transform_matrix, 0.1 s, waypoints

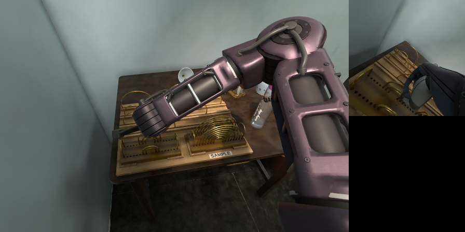R 469 -3 834, 6 3 -100, 100 -2 6, 0, tips 15 32 90, 16 42 92, 6 38 52, -8 35 47, -18 34 43. Base. Head -12 46. Camera 130 -18 1244, 68 -14 -72, -20 -98 0
matrix: 0.015 0.998 0.060 0.469 0.999 -0.017 0.031 -0.003 0.032 0.059 -0.998 0.834; gripper: 0.000; thumb: 0.015 0.032 0.090; index: 0.016 0.042 0.092; middle: 0.006 0.038 0.052; ring: -0.008 0.035 0.047; little: -0.018 0.034 0.043
base: 0.000 0.000 0.000
head: -0.203 0.797

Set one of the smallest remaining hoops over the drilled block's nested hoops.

matrix: 0.014 0.998 0.060 0.469 0.999 -0.016 0.031 -0.002 0.032 0.060 -0.998 0.830; thumb: 0.015 0.042 0.083; index: 0.018 0.033 0.085
base: 0.000 0.000 -0.001
head: -0.201 0.796
